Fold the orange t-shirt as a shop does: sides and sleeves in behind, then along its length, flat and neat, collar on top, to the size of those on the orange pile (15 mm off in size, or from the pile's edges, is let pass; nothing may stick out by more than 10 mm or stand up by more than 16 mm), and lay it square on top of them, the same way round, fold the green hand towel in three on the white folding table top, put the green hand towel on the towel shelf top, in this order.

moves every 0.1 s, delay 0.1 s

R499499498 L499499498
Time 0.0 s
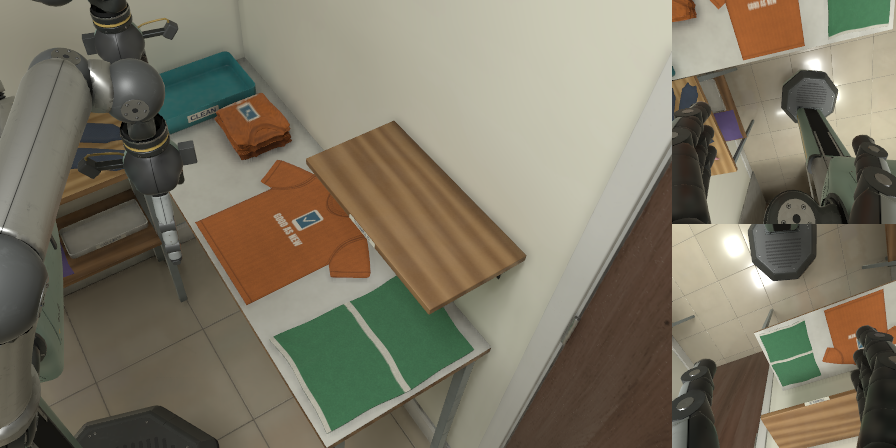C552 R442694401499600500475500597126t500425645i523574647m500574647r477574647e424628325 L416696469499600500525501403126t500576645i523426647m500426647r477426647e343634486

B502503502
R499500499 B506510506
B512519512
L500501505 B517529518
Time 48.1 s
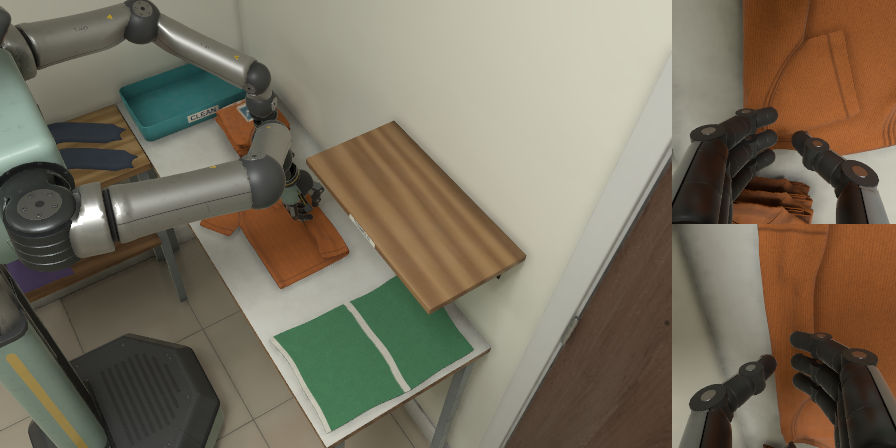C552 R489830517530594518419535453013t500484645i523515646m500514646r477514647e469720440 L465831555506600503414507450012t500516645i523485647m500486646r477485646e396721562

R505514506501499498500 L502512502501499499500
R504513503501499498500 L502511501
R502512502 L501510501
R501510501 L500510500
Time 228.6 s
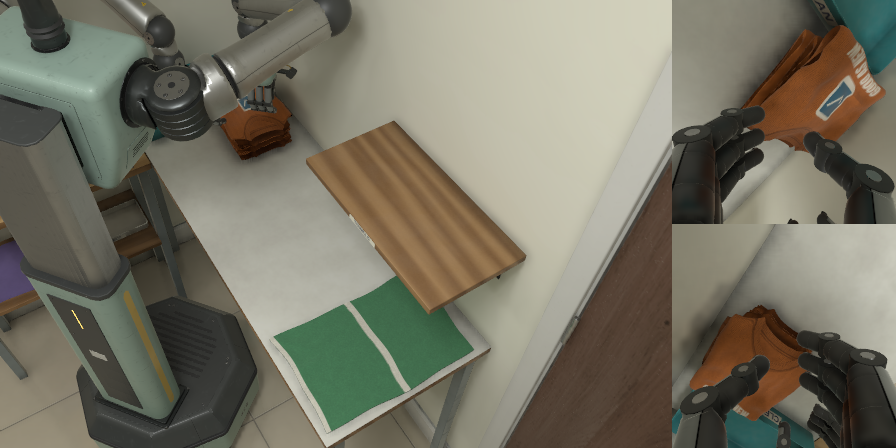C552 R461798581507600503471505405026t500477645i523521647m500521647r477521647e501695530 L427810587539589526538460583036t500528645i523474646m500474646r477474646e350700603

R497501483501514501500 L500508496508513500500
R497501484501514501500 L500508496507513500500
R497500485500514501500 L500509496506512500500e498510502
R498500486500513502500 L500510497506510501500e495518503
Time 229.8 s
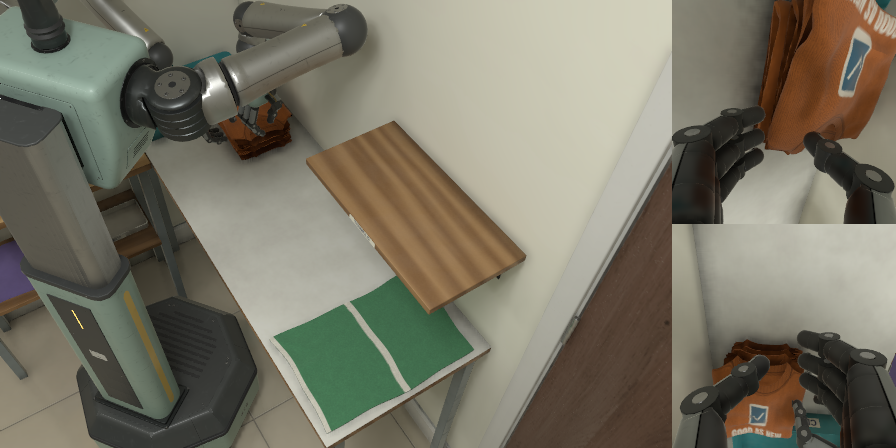C552 R459800563502600501422502437026t500477645i523521647m500521647r477521647e508698519 L430822584548583529567444549036t500528645i523474646m500474646r477474646e349714604

R497501491499508501500 L501507499503504501500e497512500
R497500492500507501500 L501505500502503501500e497510500
R498500495 L500503499501502500500
R499499498500501500500 L499500499
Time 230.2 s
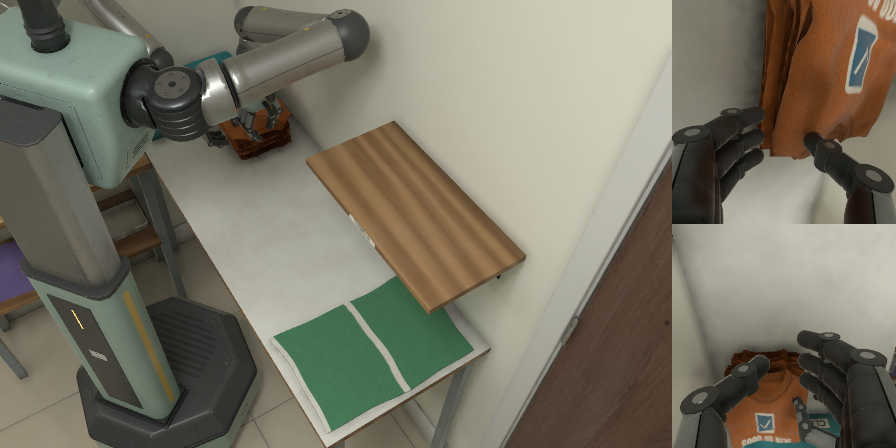C552 R458801560500600500416500446026t500477645i523521647m500521647r477521647e510700517 L431825584549582530570443543036t500528645i523474646m500474646r477474646e348719604

hold
hold
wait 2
R498499500
R497499500
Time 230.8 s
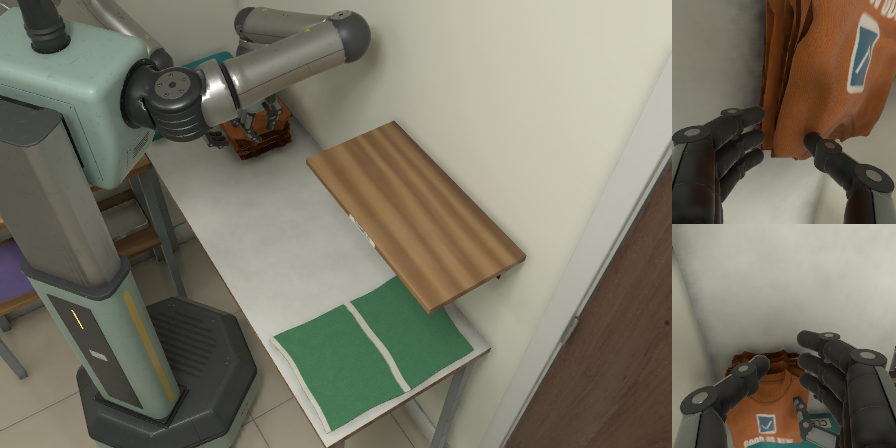C552 R458801559500600500414500448026t500477645i523521647m500521647r477521647e510700517 L431826584549582529570443542036t500528645i523474646m500474646r477474646e348719604

hold
hold
hold
L499501499
L500503499
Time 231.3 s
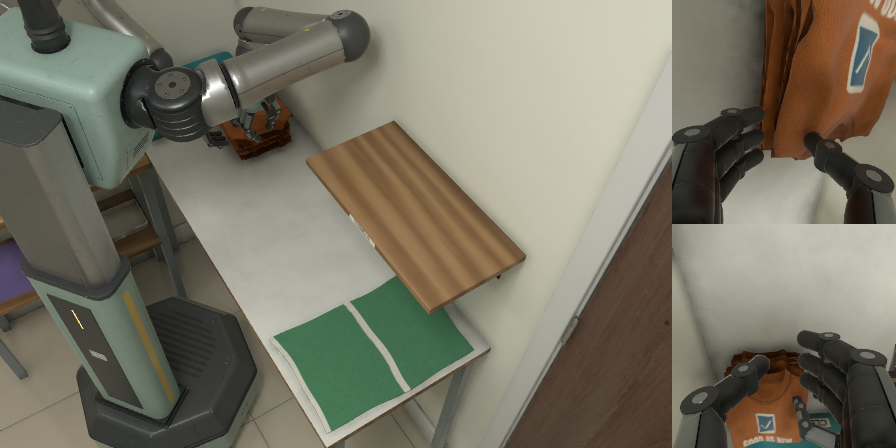C552 R458801560500600500414500448026t500477645i523521647m500521647r477521647e510700517 L431826584549582529570443542036t500528645i523474646m500474646r477474646e348719604

L500504500
L499504500
L499505500
L500505500e497509499
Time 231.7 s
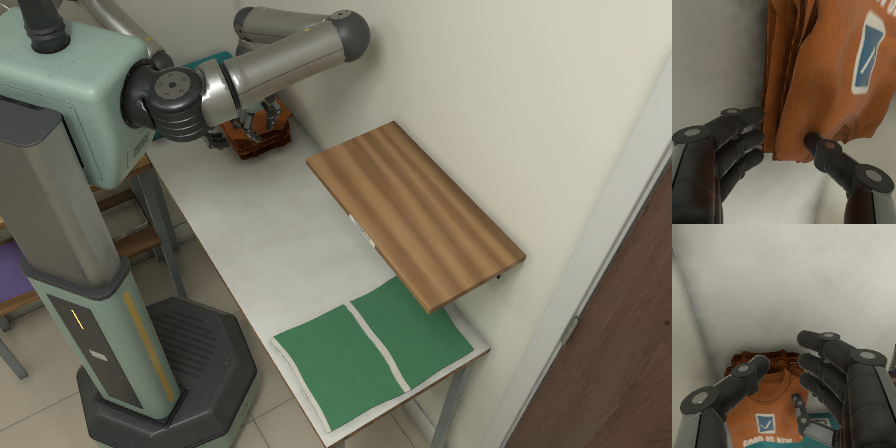C552 R458801560500600500414500448026t500477645i523521647m500521647r477521647e510700517 L431828584549582529570443542036t500528645i523474646m500474646r477474646e348721603

L500504500e494512499
L500504501e494510500
L501504501e497509499
L501503502e500506498
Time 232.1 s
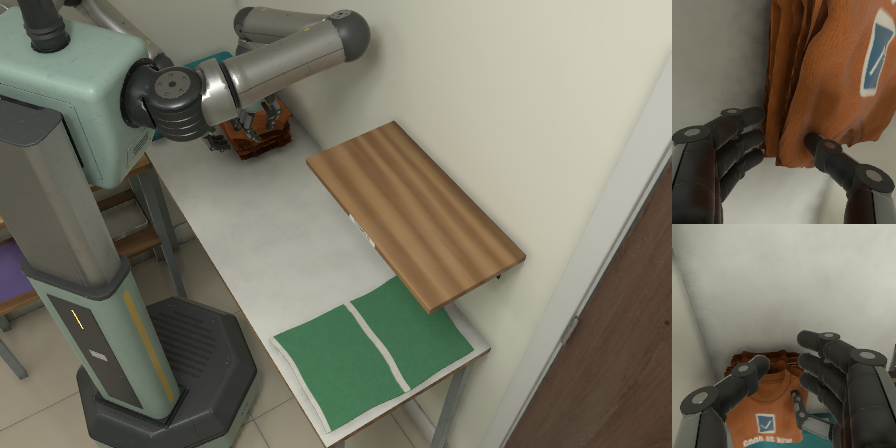C552 R458801560500600500414500448026t500477645i523521647m500521647r477521647e510700517 L432830584549582529570443542036t500528645i523474646m500474646r477474646e346725603

L500504501e501503499
L499499499
Lt500500501
hold
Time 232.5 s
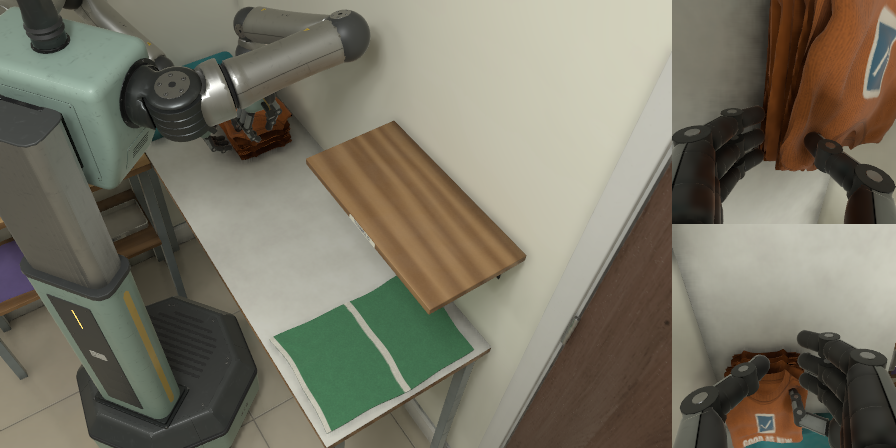C552 R458801559500600500414500448026t500477645i523521647m500521647r477521647e510700517 L432831584550582529570442542037t500528645i523474646m500474646r477474646e346726603

L499500500
hold
hold
L498500499
L497501499
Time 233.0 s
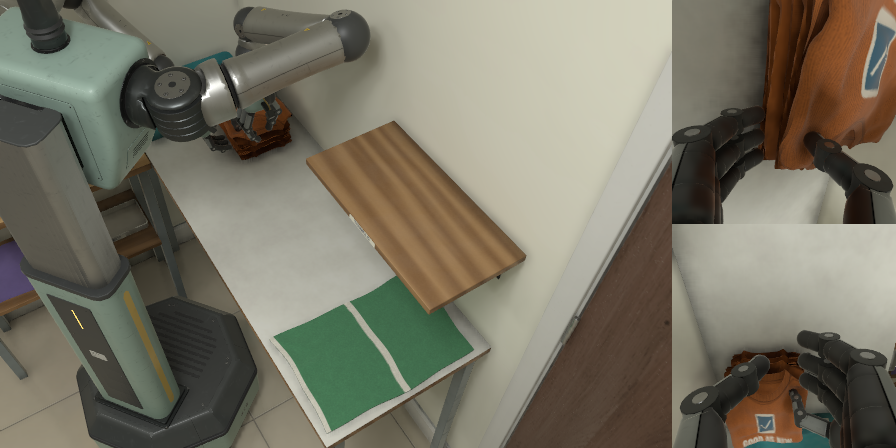C552 R458801559500600500414500448026t500477645i523521647m500521647r477521647e510700517 L432831584549582529570442542036t500528645i523474646m500474646r477474646e346725603

L496501498t500499500
L494500497
L494500496t500498499
L494500496
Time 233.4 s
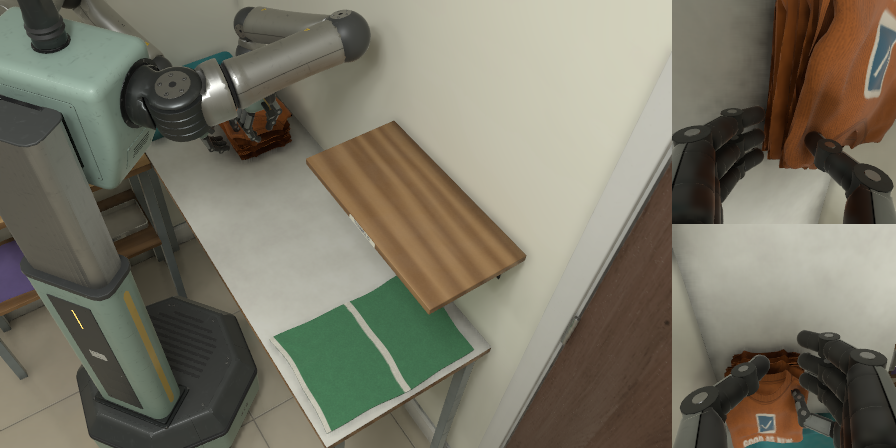C552 R458801560500600500414500448026t500477645i523521647m500521647r477521647e510700517 L430831584549582530570442542037t500529646i523474646m500474646r477474646e345726603

L495500496
L495499496t500498499
L496498497
L496497498
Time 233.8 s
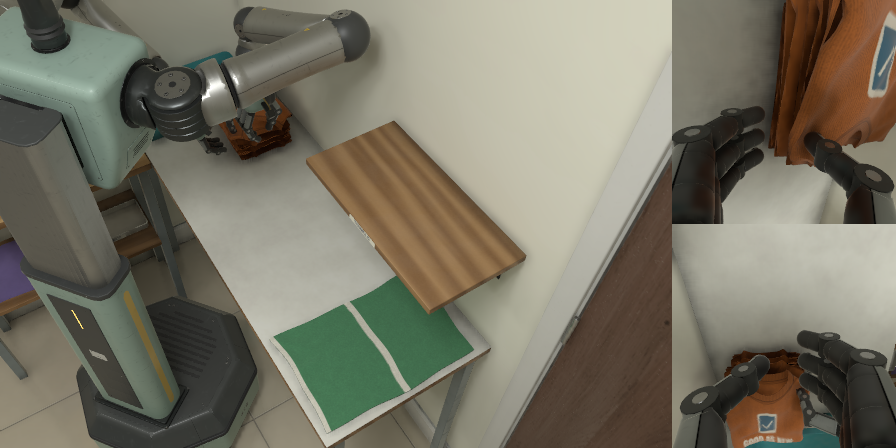C552 R458801560500600500414500448026t500477645i523521647m500521647r477521647e510700517 L429831583549582529570443542036t500528645i523474646m500474646r477474646e344726603

L496497498
L496498497
L497499498t500501500
hold
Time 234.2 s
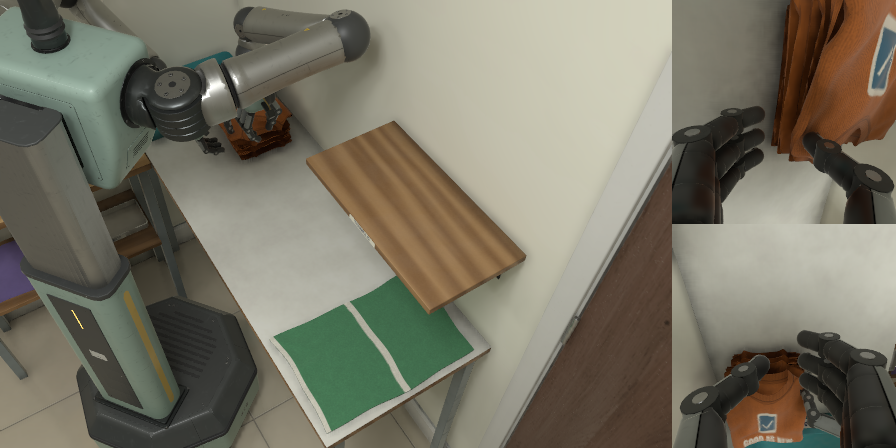C552 R458801560500600500414500448026t500477645i523521647m500521647r477521647e510700517 L427830582549582529570443542035t500527644i523474646m500474646r477474646e343725604

hold
L502498501t500499500i500501500m500501500r500501500
L505496503t500496500i500505500m500505500r500504500
L506495504r500504500
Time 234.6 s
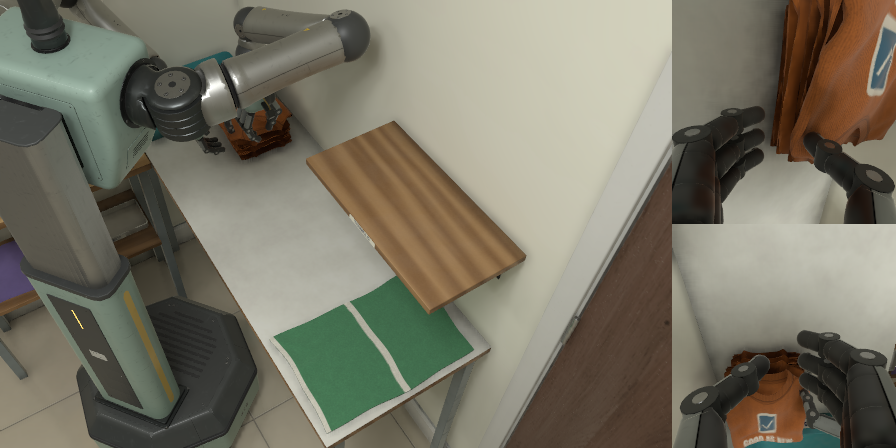C552 R458801560500600500414500448026t500477645i523521647m500521647r477521647e510700517 L428830582549582529570443542035t500527644i523474646m500474646r477474646e343725604

L506496504t500496500i500505500m500505500r500504500
L505497503t500496500i500505500m500505500r500504500
L504497502i500504500m500505500r500504500
L502497501t500496500i500505500m500505500r500504500
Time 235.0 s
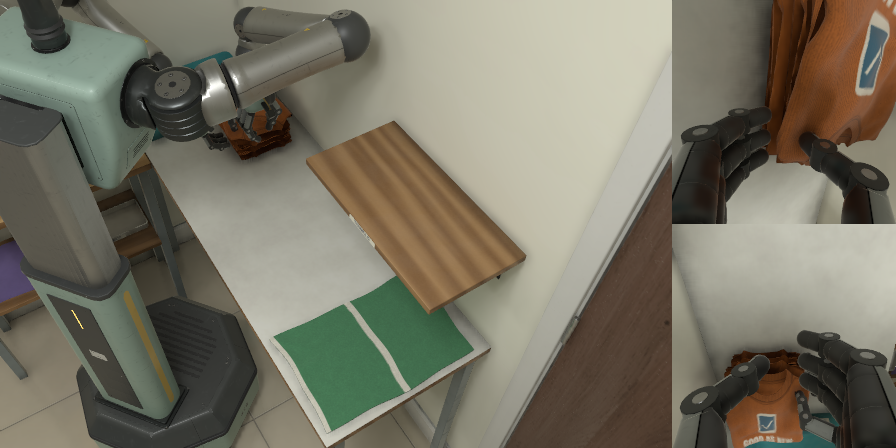C552 R458801560500600500414500448026t500477645i523521647m500521647r477521647e510700517 L431829584549582529570443542024t500522644i523480646m500481647r477479646e345725604

L501497501i500504500m500505500r500504500
L501497501t500497500i500505500m500505500r500504500
L501497500t500497501i500505500m500505500r500504500
L500498500t500497501i500505500m500505500r500504500
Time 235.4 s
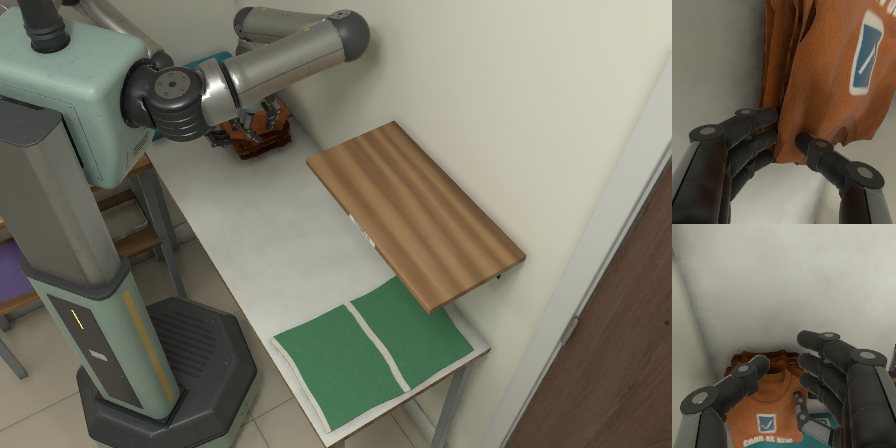C552 R458801560500600500414500448026t500477645i523521647m500521647r477521647e510700517 L432828584549582529570443542015t500519644i523486646m500487647r477484646e345724604

Lt500496500i500505500m500505500r500504500
Lt500495500i500505500m500505500r500504500
Lt500495500i500505500m500505500r500504500
Lt500495500i500505500m500506500r500505500
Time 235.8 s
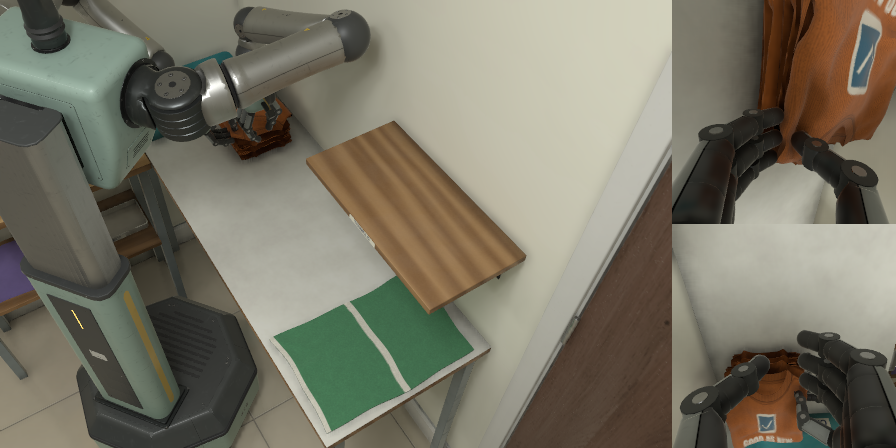C552 R458801560500600500414500448026t500477645i523521647m500521647r477521647e510700517 L432828585549582529570443542006t500515645i523491647m500492647r477488646e345724604

Lt500495500i500505500m500506500r500505500
Lt500494500i500505500m500507499r500505500
Lt500494499i500505500r500505500
Lt500498499m500504498r500505500
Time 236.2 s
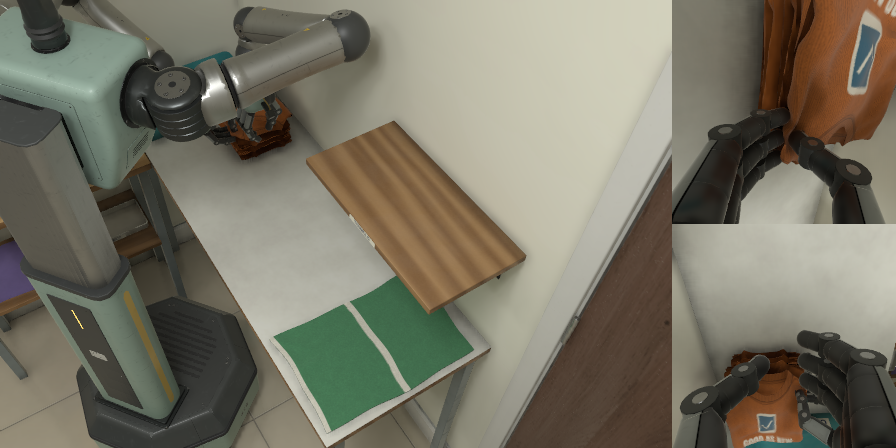C552 R458801559500600500414500448026t500477645i523521647m500521647r477521647e510700517 L432827584549582529570443542001t500513646i523497647m500494648r477494647e345724604

Lr500505500
Lt500492497i500502499m500507497r500501499
Lt500490496i500503498m500508497r500501498
Lt500489496
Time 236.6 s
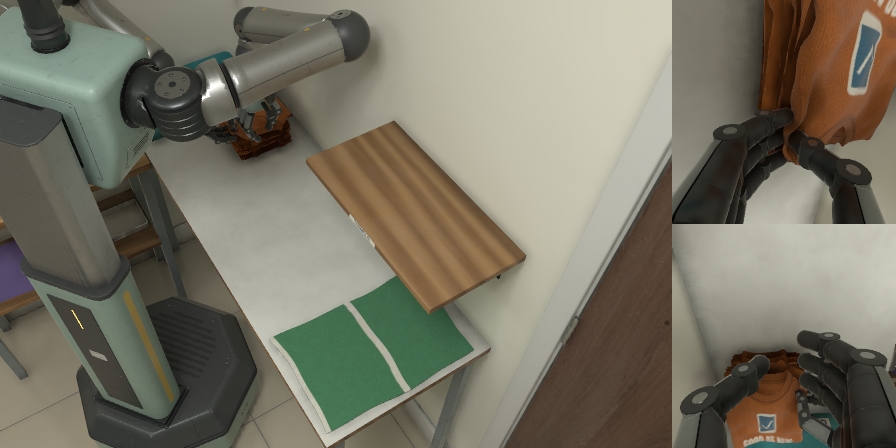C552 R458801560500600500414500448026t500477645i523521647m500521647r477521647e510700517 L432828585549582529570443542002t500513646i523499647m500494648r477498647e345724604

hold
Lt500491497
Lt500492497
hold
L499495499500500501500
L497489500
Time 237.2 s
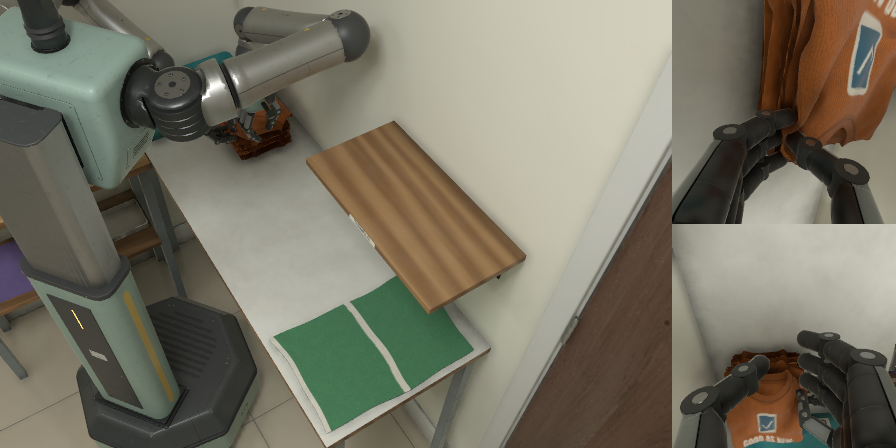C552 R458801560500600500414500448026t500477645i523521647m500521647r477521647e510700517 L432828585549582529570443542000t500511646i523501646m500493649r477498645e345724604

L496484500499500502500t500491496m500510496r500501500
L496483501498499502500t500490496i500502499
L496481503498499503500t500489495m500511496r500502500
L495479505498500503500i500502499m500511495
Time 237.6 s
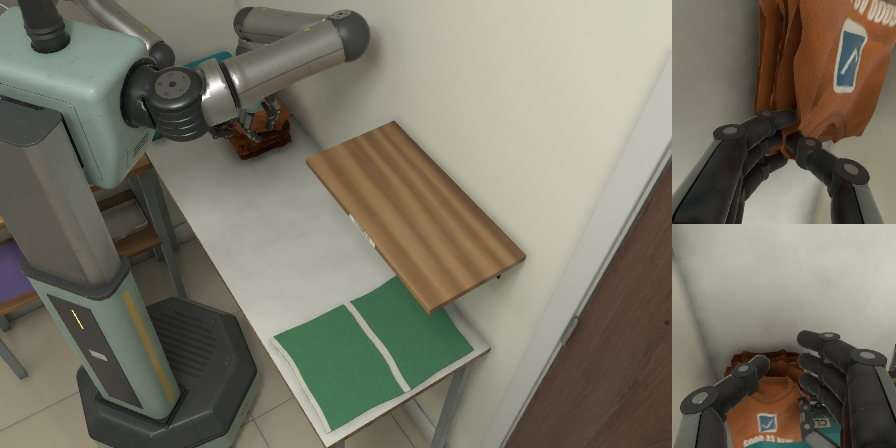C552 R458801560500600500414500448026t500477645i523521647m500521647r477521647e510700517 L431822585547584528572445543000t500511646i523501645m500493649r477498645e344720604

L494478508498500504500t500488495i500503499m500512495r500502499
L494478509497500504500t500488494
L493477510497500504500t500487494m500513495r500502499e495477503
L491478512498500504500t500486493i500502499m500514494r500502499
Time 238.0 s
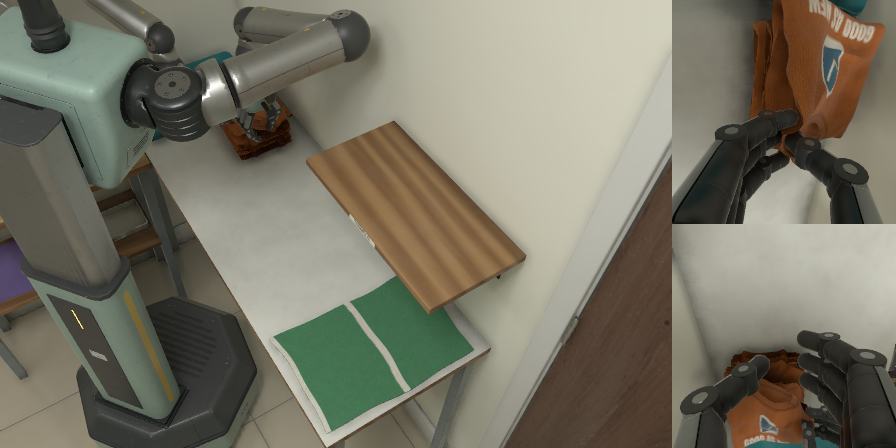C552 R458801560500600500414500448026t500477645i523521647m500521647r477521647e510700517 L429813588542587526574450545000t500509645i523503645m500492649r477500645e342713606

L491478514497500504500i500502499
L491480515495501503500t500486493i500503499m500515494r500502499
L490480518495501503500t500486493i500502499m500516493
L489481518494501503500
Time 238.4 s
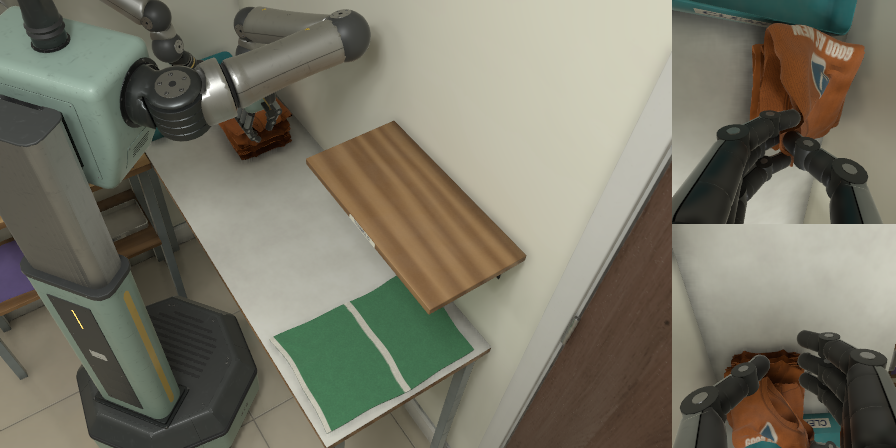C552 R458801559500600500414500448026t500477645i523521647m500521647r477521647e510700517 L425804594537590521577457547000t500508644i523505644m500491649r477502644e337704607

L489483520494501503500
L489487520495500503500
L489489520496500502500
L489491520496501502500
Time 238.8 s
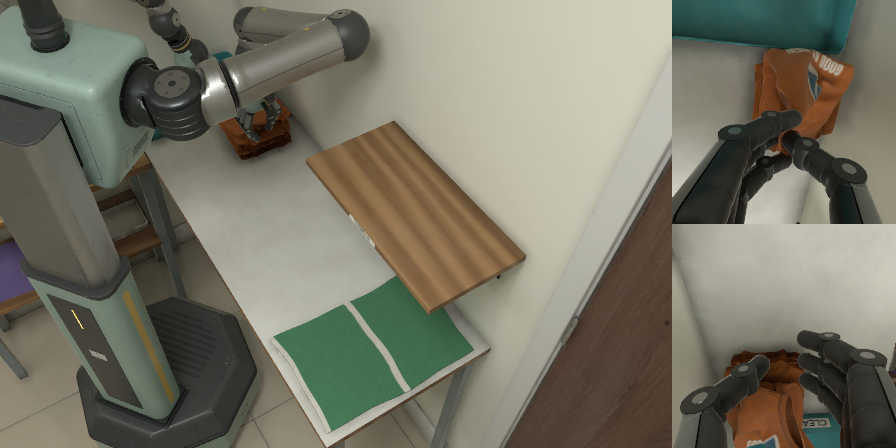C552 R458801560500600500414500448026t500477645i523521647m500521647r477521647e510700517 L421797603533593513580465549000t500507644i523506643m500490650r477502644e330699607

L489493519496501502500
L489494518496501501500
L489495517496500501500
L490496517497500501500
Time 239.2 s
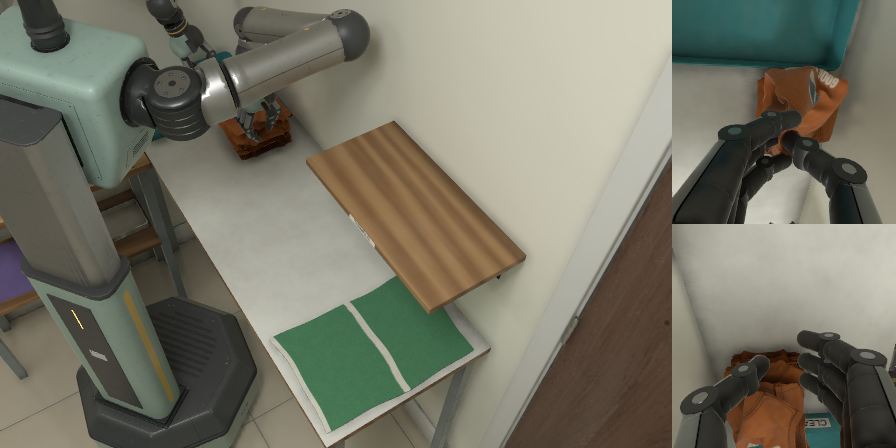C552 R458801560500600500414500448026t500477645i523521647m500521647r477521647e510700517 L417794612531595507581470550000t500507644i523506643m500490650r477502644e325697607

L491498515497501501500
L492498512
L495498507499500500500
L498499502
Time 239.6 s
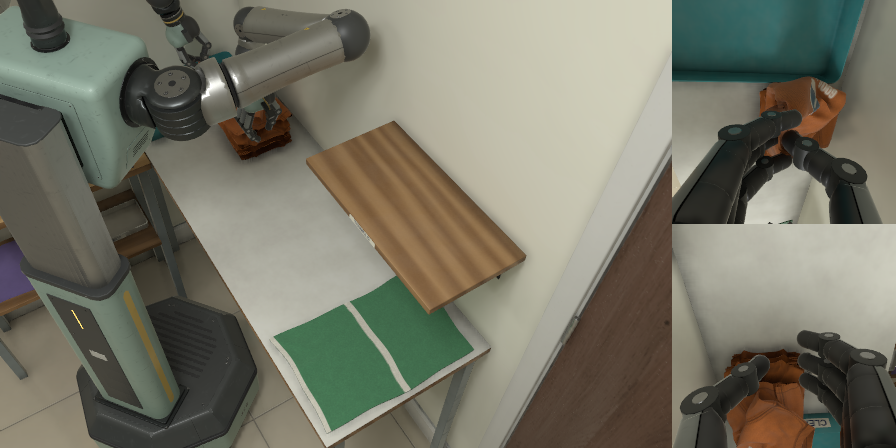C552 R458801560500600500414500448026t500477645i523521647m500521647r477521647e510700517 L414794618529596502582474551000t500507644i523506643m500490650r477502644e323697607

hold
L499499499
hold
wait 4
R496501504t500497500i500504500m500503500r500503500 L498499501501500501500
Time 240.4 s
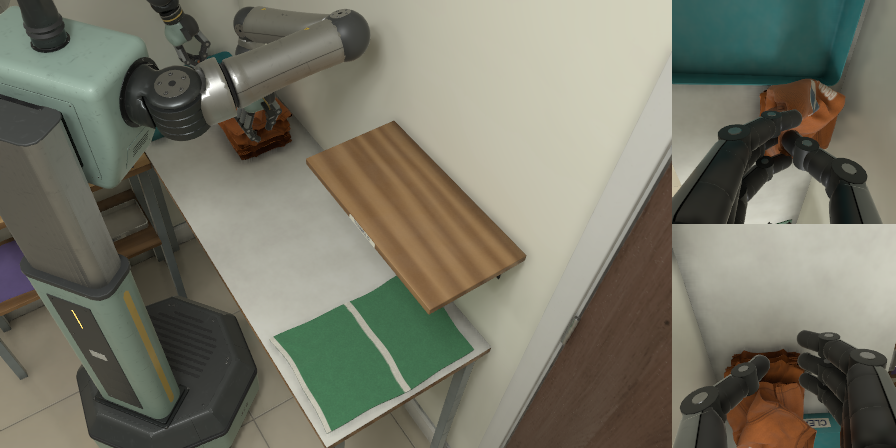C552 R458801560500600500414500448026t500477645i523521647m500521647r477521647e510700517 L413793619529596502582474551000t500507644i523506643m500490650r477502644e322697607

R492502509t500496500m500504500r500504500 L497500503501500502500
R490504512 L497500504502499502500
R489505514 L496500505502499502500
R487506516 L495500505503500502500
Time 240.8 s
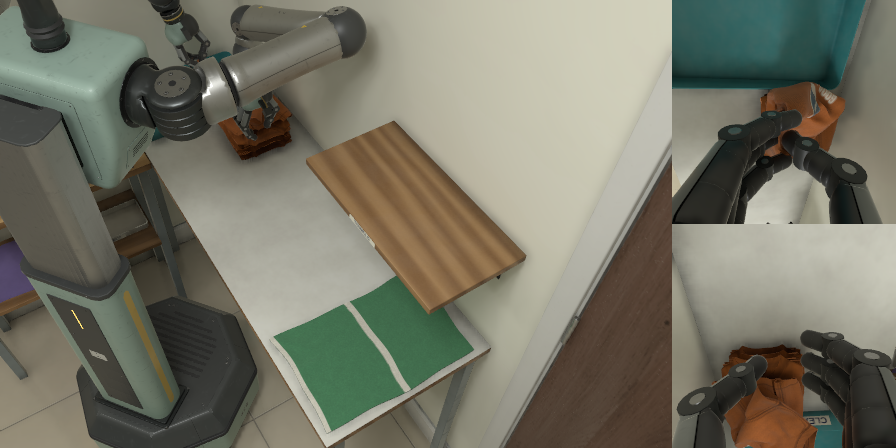C552 R455802563500600500414500448032t500474645i523524647m500524647r477524647e507700521 L412794620527596504582475551000t500507644i523506643m500490650r477502644e324696607

R487507517 L494500506503500502500
R487508517500500501500 L494501506503499503500
R486509518 L494501507503499503500
R486510518 L494502508504500503500
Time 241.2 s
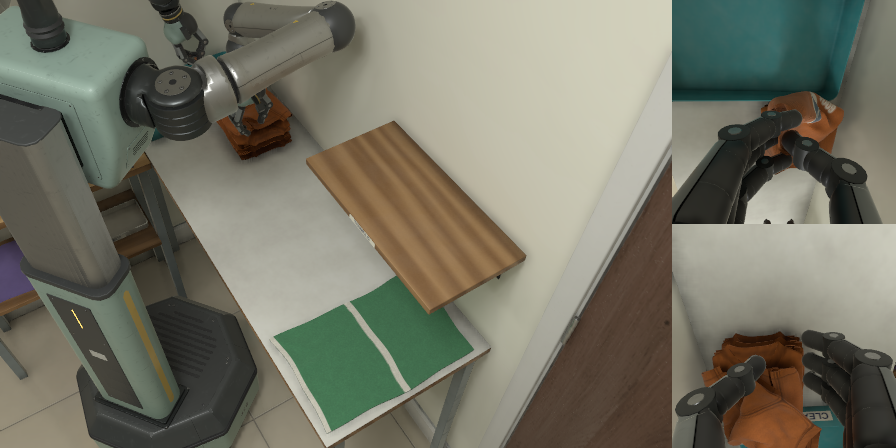C552 R450806571500600499414499448034t500473645i523525647m500525647r477525647e502703529 L410794624524597508583476551000t500507644i523506643m500490650r477502644e325696607

R486511518 L494502509504500503500
R486511517 L494503508504499504500e509497499
R487511516 L493504508505499504500e511497499
R488513515 L494504508505499505500
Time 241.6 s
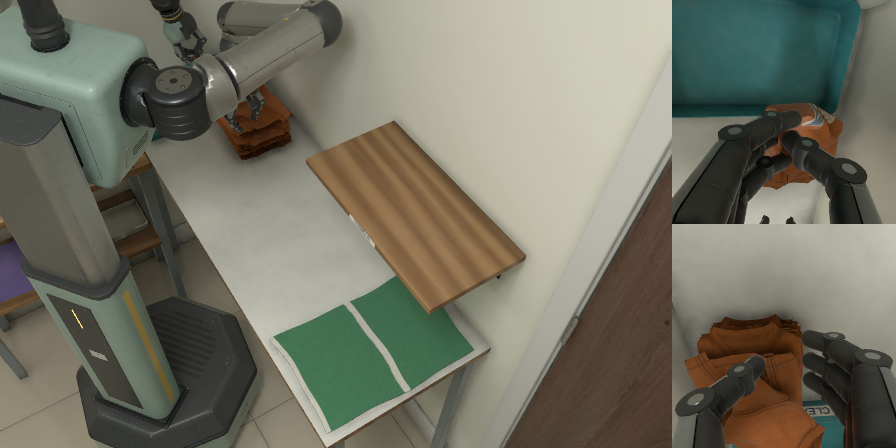C552 R444811579499600499414499448034t500473645i523525647m500525647r477525647e496706537 L408796628519597513584477550000t500507644i523506643m500490650r477502644e327695607

R489513515 L494504508505499505500
R489513513 L495506508505499504500
R490511511500500500500 L495506507505499504500
R492510509 L495505506504499504500
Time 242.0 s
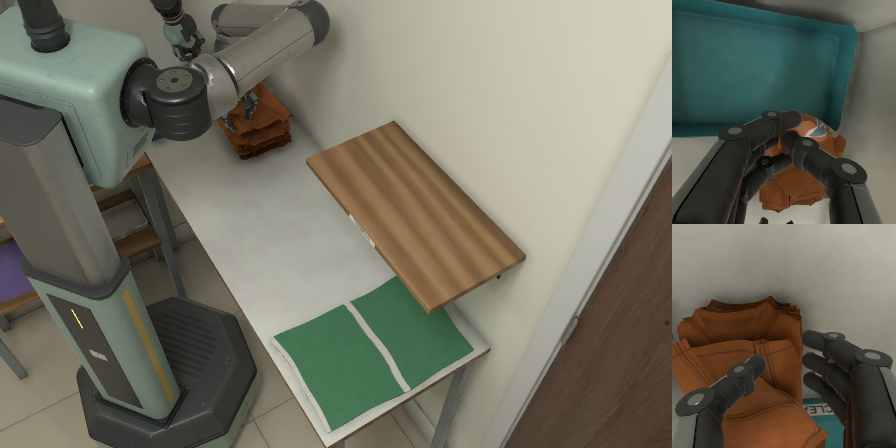C552 R439817586499600499414499448034t500473645i523525647m500525647r477525647e489710543 L405798632513597521584478549000t500507644i523506643m500490650r477502644e331694606

R494509507e490503507 L496504505503500503500
R496505504 L498502502502500501500
hold
hold
